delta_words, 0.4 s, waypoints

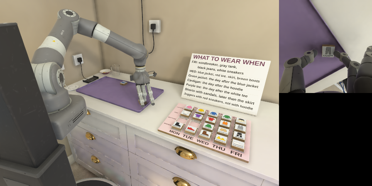R -5 493 922, 1 100 -3, 27 -3 -96, 51, tips 0 -38 176, 30 125 157, 0 37 178, -30 125 157. Base. Camera 533, -2 45 89, 100 4 0

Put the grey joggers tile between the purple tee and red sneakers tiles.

R right 4 up 9 near 11 tipaway 0 close 1t500500500i500500500m500499500r500500500 B500500500
